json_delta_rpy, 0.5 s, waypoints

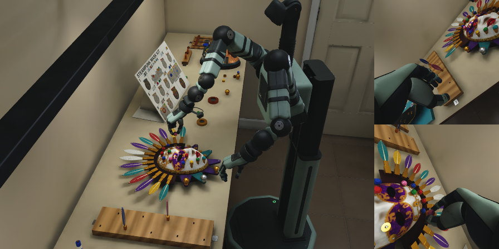R 529 63 168, 1 0 -100, 99 15 1, 5, tips 13 26 105, 13 51 105, 6 37 55, -8 35 48. L 353 437 240, 0 1 -100, -98 18 0, 27, tips 13 -20 104, 18 -58 105, 3 -59 105, -10 -59 102. Base. Camera 602 1482 1249, -7 -80 -59, -99 10 -1

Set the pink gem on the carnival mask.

{"right": {"position": {"x": 1.0, "y": -3.9, "z": -39.5}, "rotation": {"roll": 0.4, "pitch": 0.0, "yaw": 0.0}, "grip": 0.00, "thumb": {"thumb_x": 0.9, "thumb_y": 8.3, "thumb_z": -2.1}, "index": {"index_x": 1.2, "index_y": -7.8, "index_z": -1.8}, "middle": {"middle_x": 0.0, "middle_y": 0.0, "middle_z": -0.1}, "ring": {"ring_x": 0.1, "ring_y": -0.7, "ring_z": 0.5}}, "left": {"position": {"x": -0.1, "y": 2.3, "z": -0.8}, "rotation": {"roll": -0.1, "pitch": 0.0, "yaw": 0.0}, "thumb": {"thumb_x": 0.0, "thumb_y": 0.3, "thumb_z": 0.0}, "index": {"index_x": 0.0, "index_y": -0.4, "index_z": 0.0}, "middle": {"middle_x": 0.0, "middle_y": -0.1, "middle_z": 0.0}, "ring": {"ring_x": 0.0, "ring_y": -0.2, "ring_z": 0.6}}, "base": {"forward": 0.0, "left": -0.3, "turn_left": 0.0}}
